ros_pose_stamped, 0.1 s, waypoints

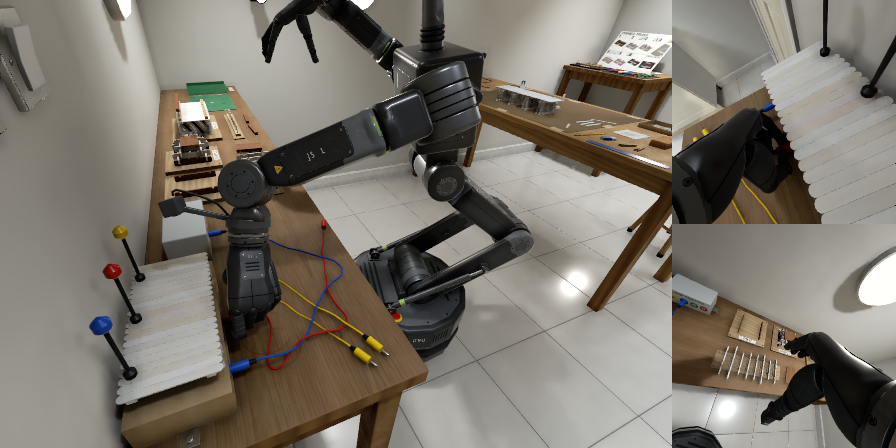R 429 70 322, 0 0 -100, 100 0 0, 96, tips 15 -12 123, 21 106 124, 4 106 125, -13 107 122, -28 104 102. L 521 638 20, 28 -9 -96, 30 -94 18, 0, tips 16 -37 105, 19 -57 107, 7 -45 63, -10 -43 56, -22 -42 51. Base. Camera 395 989 450, -8 -82 -57, -100 8 2
right_pose: {position: {x: 0.4294, y: 0.0703, z: 0.3221}, orientation: {x: 0.707, y: 0.707, z: -0.001, w: 0.000}}
right_gripper: {position: 0.0960}
right_thumb: {thumb_x: 0.0149, thumb_y: -0.0120, thumb_z: 0.1231}
right_index: {index_x: 0.0211, index_y: 0.1056, index_z: 0.1242}
right_middle: {middle_x: 0.0039, middle_y: 0.1063, middle_z: 0.1253}
right_ring: {ring_x: -0.0126, ring_y: 0.1067, ring_z: 0.1216}
right_little: {little_x: -0.0282, little_y: 0.1044, little_z: 0.1022}
left_pose: {position: {x: 0.5205, y: 0.6380, z: 0.0198}, orientation: {x: 0.975, y: 0.164, z: 0.132, w: 0.068}}
left_gripper: {position: 0.0000}
left_thumb: {thumb_x: 0.0159, thumb_y: -0.0372, thumb_z: 0.1049}
left_index: {index_x: 0.0186, index_y: -0.0567, index_z: 0.1074}
left_middle: {middle_x: 0.0068, middle_y: -0.0448, middle_z: 0.0629}
left_ring: {ring_x: -0.0104, ring_y: -0.0427, ring_z: 0.0565}
left_little: {little_x: -0.0221, little_y: -0.0420, little_z: 0.0510}
base: {forward: 0.0000, left: 0.0000, turn_left: 0.000}

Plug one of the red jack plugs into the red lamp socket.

right_pose: {position: {x: 0.4308, y: 0.0698, z: 0.3224}, orientation: {x: 0.707, y: 0.707, z: -0.001, w: 0.000}}
left_pose: {position: {x: 0.5210, y: 0.6380, z: 0.0197}, orientation: {x: 0.976, y: 0.160, z: 0.133, w: 0.068}}
left_gripper: {position: 0.0005}
left_thumb: {thumb_x: 0.0156, thumb_y: -0.0371, thumb_z: 0.1050}
left_index: {index_x: 0.0186, index_y: -0.0556, index_z: 0.1074}
left_middle: {middle_x: 0.0067, middle_y: -0.0448, middle_z: 0.0635}
left_ring: {ring_x: -0.0106, ring_y: -0.0428, ring_z: 0.0563}
left_little: {little_x: -0.0217, little_y: -0.0421, little_z: 0.0510}
base: {forward: -0.0006, left: 0.0002, turn_left: 0.000}
